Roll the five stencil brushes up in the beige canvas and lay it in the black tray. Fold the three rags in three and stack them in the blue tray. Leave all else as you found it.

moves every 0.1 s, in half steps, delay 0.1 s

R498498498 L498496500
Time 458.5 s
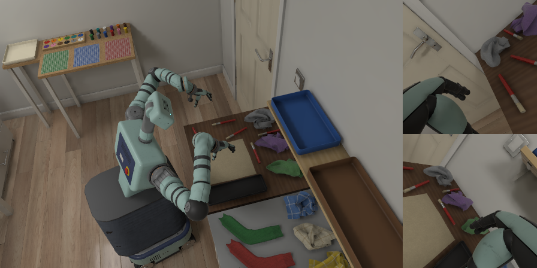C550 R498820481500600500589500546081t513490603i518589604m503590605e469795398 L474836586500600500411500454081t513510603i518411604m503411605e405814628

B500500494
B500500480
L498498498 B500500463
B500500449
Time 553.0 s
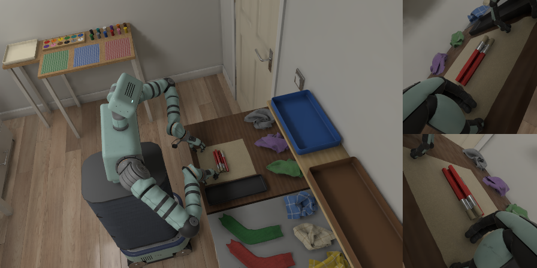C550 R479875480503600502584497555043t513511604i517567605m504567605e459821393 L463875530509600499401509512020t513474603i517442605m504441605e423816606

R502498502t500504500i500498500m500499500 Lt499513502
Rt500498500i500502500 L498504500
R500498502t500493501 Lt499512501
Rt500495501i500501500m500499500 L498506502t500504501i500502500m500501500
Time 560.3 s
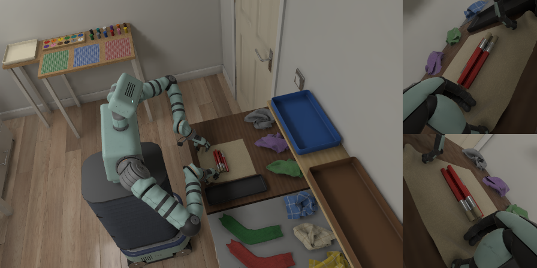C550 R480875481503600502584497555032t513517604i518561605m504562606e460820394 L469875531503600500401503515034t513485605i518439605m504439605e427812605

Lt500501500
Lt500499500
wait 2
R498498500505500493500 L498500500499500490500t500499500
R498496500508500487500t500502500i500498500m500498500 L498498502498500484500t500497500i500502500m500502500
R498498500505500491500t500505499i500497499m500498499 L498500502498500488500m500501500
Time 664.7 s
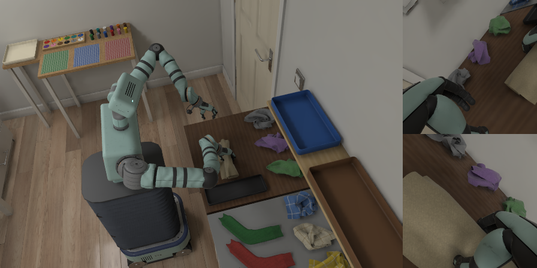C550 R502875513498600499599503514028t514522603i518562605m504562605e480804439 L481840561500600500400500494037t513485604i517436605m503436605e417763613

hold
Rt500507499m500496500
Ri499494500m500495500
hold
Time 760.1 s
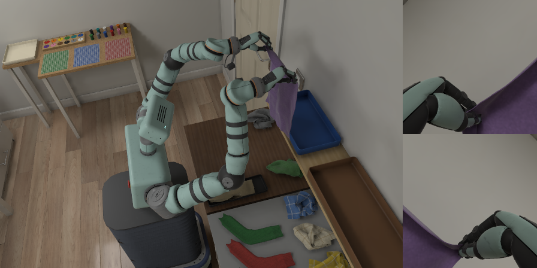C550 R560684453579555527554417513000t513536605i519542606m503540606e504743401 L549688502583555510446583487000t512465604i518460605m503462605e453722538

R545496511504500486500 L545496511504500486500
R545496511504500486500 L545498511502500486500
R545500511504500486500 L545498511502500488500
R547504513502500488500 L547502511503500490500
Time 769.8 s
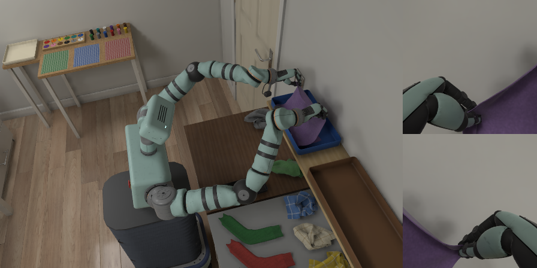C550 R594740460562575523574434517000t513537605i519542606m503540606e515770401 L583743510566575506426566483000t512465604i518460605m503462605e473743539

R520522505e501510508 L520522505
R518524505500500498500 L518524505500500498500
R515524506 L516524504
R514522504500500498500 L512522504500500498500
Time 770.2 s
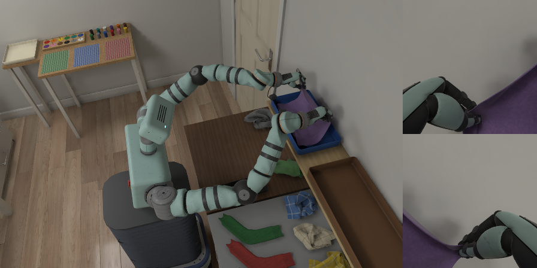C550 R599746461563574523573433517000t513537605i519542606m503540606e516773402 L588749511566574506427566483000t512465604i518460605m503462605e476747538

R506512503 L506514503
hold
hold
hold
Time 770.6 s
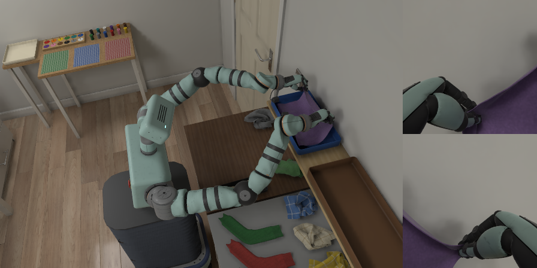C550 R601749462563574523572433517000t513537605i519542606m503540606e516774402 L590752512567574506428567483000t512465604i518460605m503462605e477748538

hold
hold
hold
R488506496497500508500 L488506498499500508500
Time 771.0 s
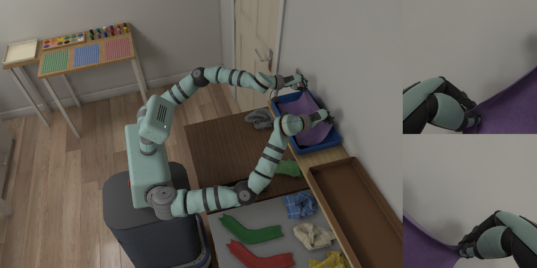C550 R601749462563574523572433517000t513537605i519542606m503540606e516774402 L590752511567574506428567483000t512465604i518460605m503462605e477748538

R479514495496500516500 L480512495498500516500
R475516494495500520500 L477514495495500518500
R475516494495500520500 L477514495495500518500
R474516496495500520500 L478514497495500520500
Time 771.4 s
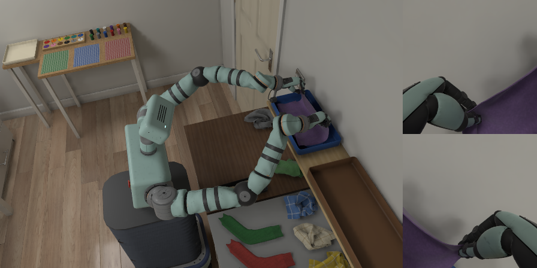C550 R597753461554581521579442518000t513537605i519543606m503540606e516774401 L586755511559581504421558482000t512465604i518460605m503462605e476747538

R477518495495500520500 L478514497495500520500t503479491
R477516495495500520500 L479514495495500520500
R477516495495500518500 L477514495495500520500
R477514495497500518500 L477512495495500518500
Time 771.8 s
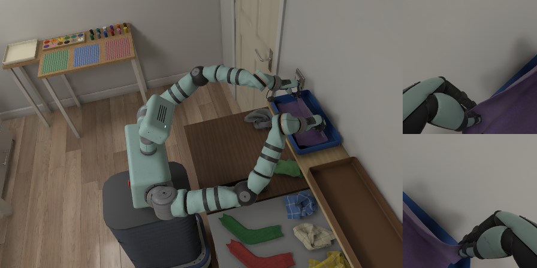C550 R592758460541589518587456520000t513537605i519543606m503540606e516774401 L581760509544590501412544480000t512465604i518459605m502462605e476747538

R477514495498500516500 L476510497498500516500
R476514497496500514500 L476512497498500514500e499496496
R477514495496500514500 L477512495496500514500
R477512495496500516500 L477510495496500514500
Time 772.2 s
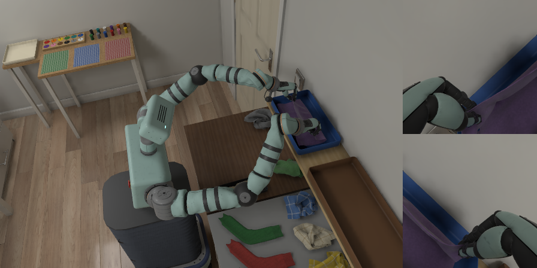C550 R587762459531594516592466521000t513537605i519543606m503540606e516775401 L577764508534594498408533479000t512465604i518459605m502462605e475746539

R477512495496500516500 L479508495498500514500
R475512494496500514500 L476510497498500516500
R475512494496500514500 L477510495496500516500
R477510495496500516500 L477510495496500514500
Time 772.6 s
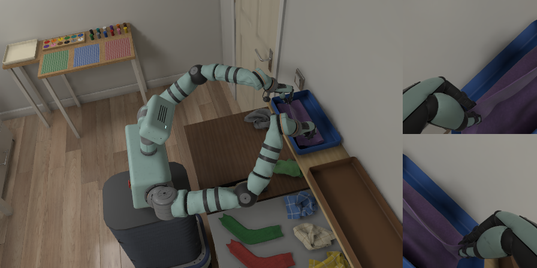C550 R582765457522597514595476522000t513537605i519543606m503540606e516775401 L572766507525597497405524478000t512465604i518459605m502462605e475745539

R479510495498500514500 L478508497498500514500
R484504498499500508500 L486502498
hold
L496498499
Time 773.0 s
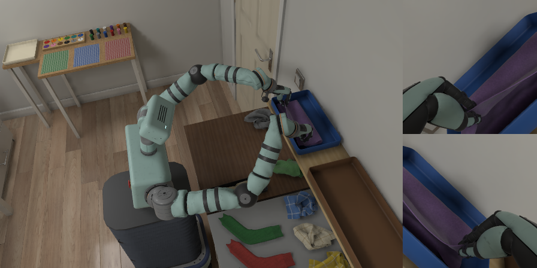C550 R579767457514598512596484522000t513537605i519543606m503540606e516775400 L569768507518598495404516478000t512465604i518459605m502462605e475745539

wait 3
L496496499
R496500499 L496498499
R496506499500500502500 L494502499498500502500
R494510499499500506500 L492508499497500504500
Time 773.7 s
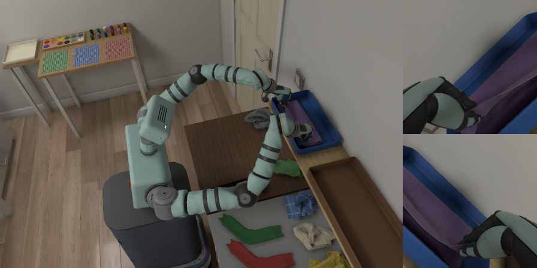C550 R579768457514598512596484522000t513537605i519543606m503540606e516775400 L569768507517598495404516478000t512465604i518459605m502462605e475745539

R494512499499500506500 L492510499499500506500
R494510499 L492508501
R494504499500500502500 L494504499500500502500
hold
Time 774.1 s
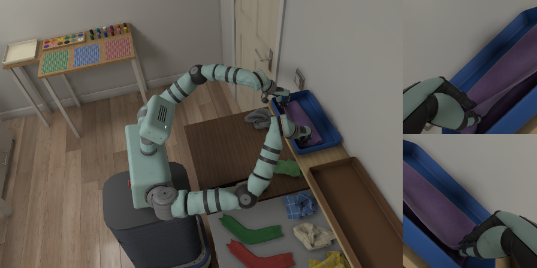C550 R578771457510599511597487522000t513537605i519543606m503540606e516777400 L568771506514599494403513478000t512465604i518459605m502462605e475746540

hold
hold
R498496500i497484493m501491495 Li498514494m502506496
Rt502515494i498491496m501497497 L498496502t502488495i498507497m501501498
Rt500499498i499502499m499507499 L498496502500500502500t501501499i500496500m500491500
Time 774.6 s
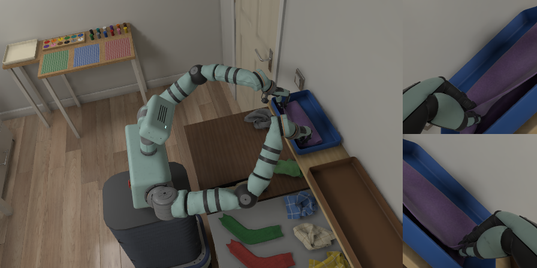C550 R578771457510599511597488522000t514537605i519543606m506541607e516776400 L568771506514599494403512478000t512465605i517459605m504461606e475746540

R498498500500500502500t499490499i500510500m498511498 Lt501509500i500493499m500484501
R498496500t500489499i499511500m499513499 Lt501509500i501489500m500486500
Rt501489499i499513498 Lt501508500i501485499m501491500
Rt500495500i499506499m500504500 L498496500t500504500i500491500m500497499
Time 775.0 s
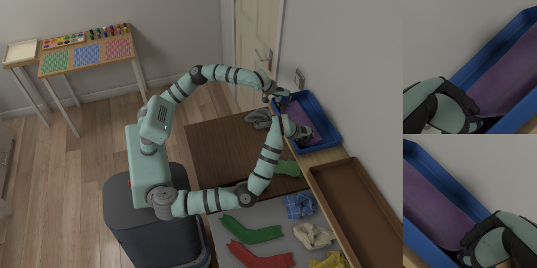C550 R579771457509599511597489522010t513528604i518550606m503552605e516776401 L568771506513599494403511478010t513473605i517452605m503448605e475746539

R496494499t500499500i500502500m500500501 L498494500500500502500t500501500i500497501m500499500
R496490499m500499500 L496490499m500501500
R496484499498500502500i500498500 L494484499i500502500
R494476501i500499500 L494476499
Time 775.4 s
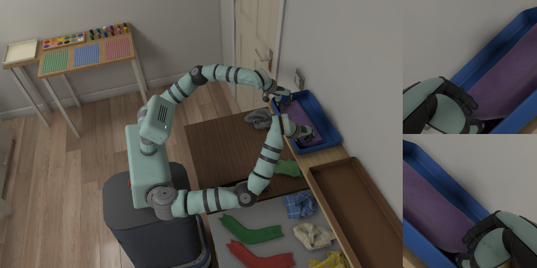C550 R579769456508599511597489522016t513525604i518554605m503553605e516774401 L568769506512599494403510478016t513475605i518446606m504447605e475746538

R492470499500500500500 L492472499
R488468496501500496500 L488468498501500496500
R486466496 L484466498
R482464497501500496500 L478464497501500496500
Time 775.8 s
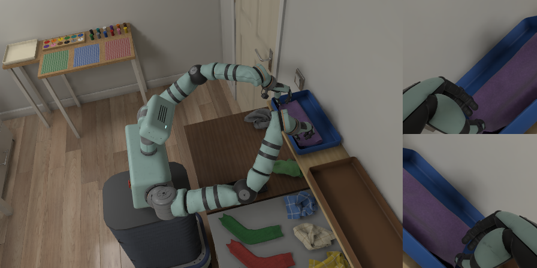C550 R577764456509599511597488523015t513525604i517553605m503553605e515772402 L567764506513599494403512478015t513475605i518447605m504447605e475744537

R480464497503500494500 L475462494501500494500
R475464494503500494500 L471464494
R469464493501500496500 L469464493501500496500
R465464491501500496500 L465464493501500496500
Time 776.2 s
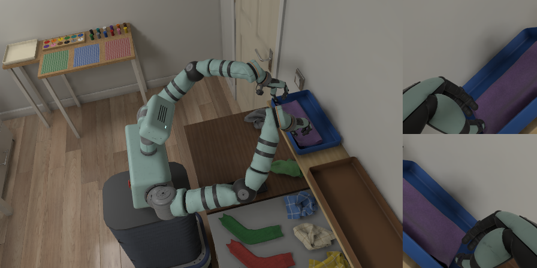C550 R572755455513598512596484522015t513525604i517553605m503553605e515768401 L561755505517598494404516478015t513475605i518447605m504447605e470739540

R463466491501500496500 L463466493503500496500
R475478494 L475478494
R488490498
R498498502500500500500 L498498500
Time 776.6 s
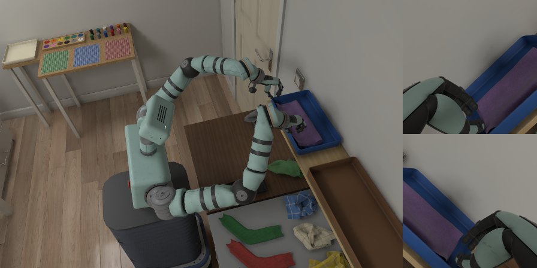C550 R567751454515598512596482522015t513525604i517553605m503553605e514765399 L556751504519598496404518478015t513475605i518447605m504447605e467736541

R500498500
R492498499 L494498501498500500500
R464498497502500502500 L469496506492500499500e480494525
R436500497504500503500 L444496512488502498500
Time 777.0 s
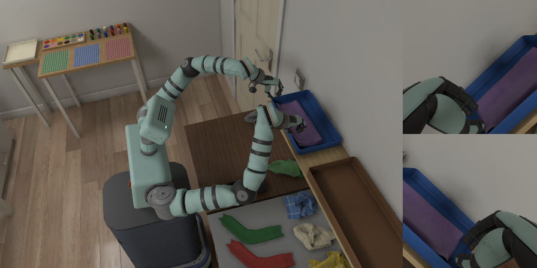C550 R567751454515598513596483522015t513525604i517553605m503553605e514766398 L556751504519598494404517478015t513475605i518447605m504447605e467736542

R428502498504500503500 L433496515486502500500
R433508500503500505500 L437496517484502500500
R449512503503498507500 L449496517484504500500
R467514505503498507500t500499500i500501500m500502500 L457500518484504502500t500501500i500498500m500499500
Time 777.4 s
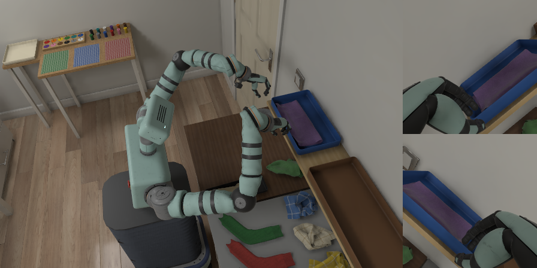C550 R552753454513598515596484522015t513525604i517553605m503553605e513766391 L542751507520596483404516478015t513475605i518447605m504447605e457735554

R483518508503500507500 L465500521482502501500
R492522511503500507500t500497500i500503500m500503500 L467500521482502501500t500502500i500497500m500497500
R494530511503500505500i500502500 L467504519480502501500
R494538511505498505500t500497500i500503500m500503500 L469506520480502501500t500503500i500498500m500497500
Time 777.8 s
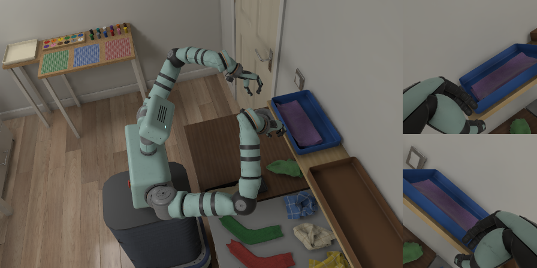C550 R549759457509598518597488522020t512523604i518556605m503556605e514768388 L534752512519593468403512477020t513477605i518444605m504445605e448739565

R494544511505498505500 L471508520480502501500t500502500
R496552512503500505500t500497500i500503500m500503500 L471512520480502501500t500503500i500498500m500498500
R497560510503500505500e506548499 L473516520480502501500i500498500m500498500
R497566510503500507500t500497500i500503500m500502500e506558501 L475516521482502501500t500502500i500497500m500498500
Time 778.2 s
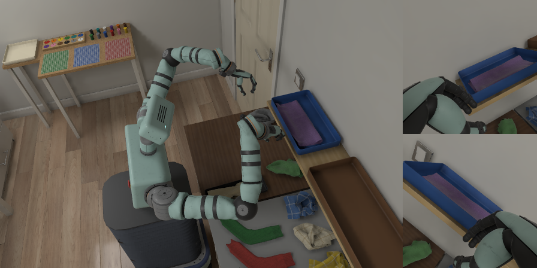C550 R549770459505598521597490522025t512521604i518558605m503558605e515774387 L529754515519587455403509477024t513479605i518443605m504443605e443743571

R496572512503500507500m500502500 L477518521482502501500t500502500m500498500
R498578512503500505500t500497500i500503500m500503500 L481522521480500501500t500502500i500498500m500498500
R498582512503498505500 L483522522480500501500t500503500i500498500m500498500
R499588510503498505500t500497500i500502500m500502500e494576499 L483524522480502501500i500498500m500498500
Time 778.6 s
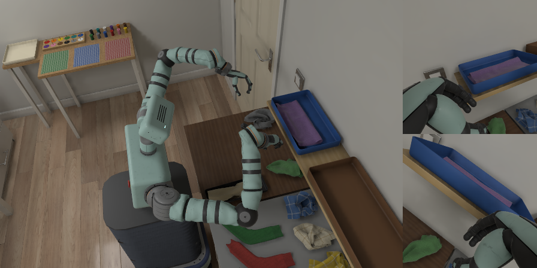C550 R549787462502597523597493522030t512518604i518561605m503561605e515787386 L525759520518580442403505476028t512481604i518440605m504440605e435749578

R499594510503500505500i500502500m500502500e490582501 L487526522480502501500t500503500i500498500m500498500
R499590510503500505500e488576500 L489524521482502501500m500498500
R499556506 L492514511490502501500i500499500
L498502502
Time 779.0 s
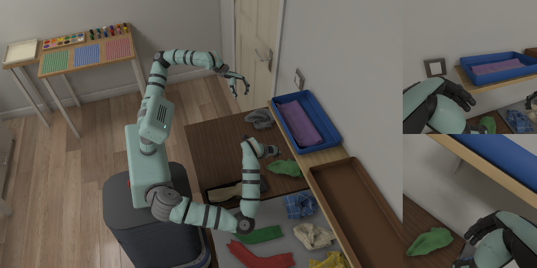C550 R549807465498597525597496523035t512516604i518563605m503563605e513803386 L522765525516571431403501477033t512484604i518438605m504438605e429754582

R498498498t501499500 L498496498500500500500
hold
hold
L498498498
R498496498
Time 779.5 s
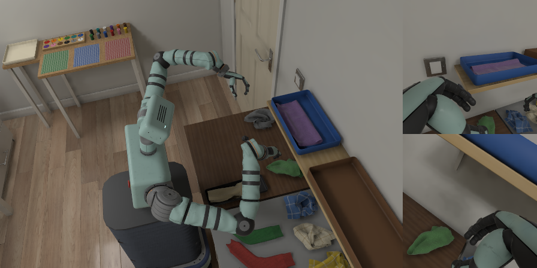C550 R549807465498597526597496523036t513515604i518564605m503564605e513805386 L522765525516570431403500477034t512484604i518438605m504437605e428755583

R499496496 L499498496
L499498496
hold
hold
R500502500e500500498 L500502498
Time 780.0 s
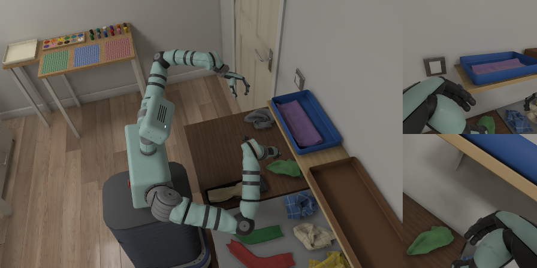C550 R549807464498597526597496523036t513515604i518564605m503564605e513805385 L522765524516571431403500477034t512484604i518438605m504437605e428755583

R500516500500500502500e506496487 L502516498500500502500e516528504
R500532498e513500480 L502532498e521556509
R502546498e517512478 L504546501e521570511
R502554500e517518478 L502554500e518572513
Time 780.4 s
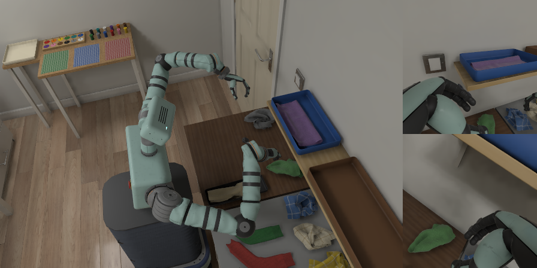C550 R549813465497597525597497523036t513515604i518564605m503564605e515805382 L523771525516571431403499477034t512484604i518438605m504437605e432765584

R500546500e516520484 L498546498e517566511
R496536497e516522488 L496536497e517560509
R494532497e517522492 L496534497e517556507
R496534497e517524492 L496534497e519558507
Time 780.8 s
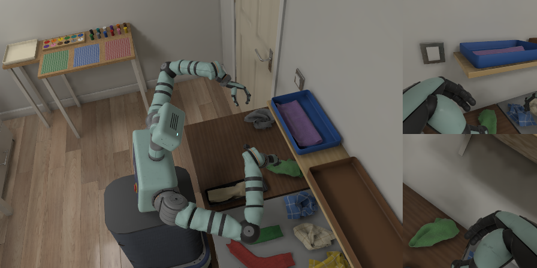C550 R550823465497597525597497523036t513515604i518564605m503564605e518809379 L524781525516571431403499477034t512484604i518438605m504437605e434775586

R498534498e517522494 L496532497e519558507
R498530498e517518494 L496532497e519556507
R496526497e517514494 L494526497e519558507
R494514497e517508494 L492516497e523558505
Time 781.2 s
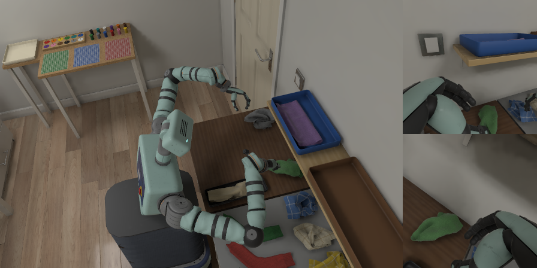C550 R550832465497597525597497523036t513515604i518564605m503564605e521813377 L524790525516571431403499477034t512484604i518438605m504437605e436788588

R494498499502500498500e509494495 L490502497500500498500e520538503
Re500490498 L492492497
R494492497
hold
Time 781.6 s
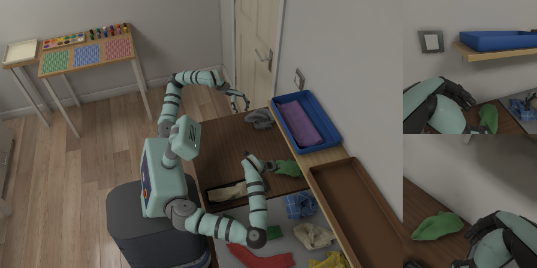C550 R549833465498596526597496522036t513515604i518564605m503564605e523811375 L522791525517571431403501477034t512484604i518438605m504437605e438795589

hold
R529520506499500506500
R557538512501500510500
R562542515501500510500
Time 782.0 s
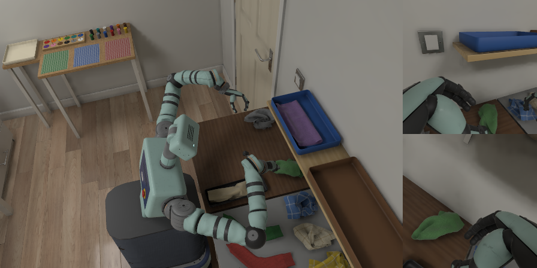C550 R553836465495596526597499522036t513515604i518564605m503564605e524815377 L522791524516571431403500477034t512484604i518438605m504437605e439795589

R560540515501500508500
R560538517503502508500
R560538517503502508500
R558538517501500508500 L498498498
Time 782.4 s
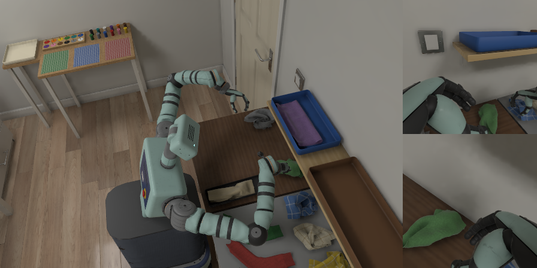C550 R567845469488596527597506522036t513515604i518564605m503564605e526822384 L522791524516571431403500477034t512484604i518438605m504437605e438795589

R558538519501500508500
R558536519503502510500
R556534518502502512500
R556532520500500512500
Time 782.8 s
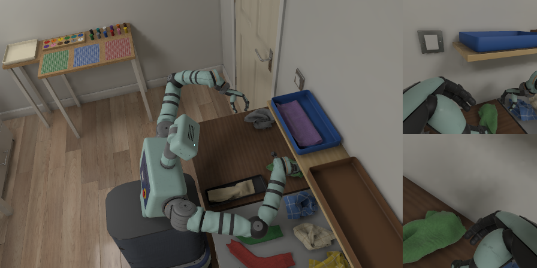C550 R578853473481594527597513522036t513515604i518564605m503564605e527825392 L522791524516571431403500477034t512484604i518438605m504437605e439795589

R555532522500500512500
R553532524500502512500
R547528521501502510500
R527516512499502506500
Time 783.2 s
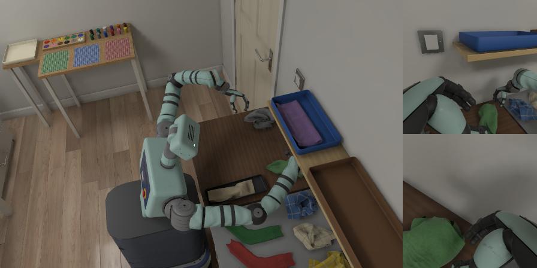C550 R592861478469591528594525522036t513515604i518564605m503564605e528825414 L522792524516571431403500477034t512484604i518438605m504437605e438795589

R506504503
R496498497500500498500
hold
hold
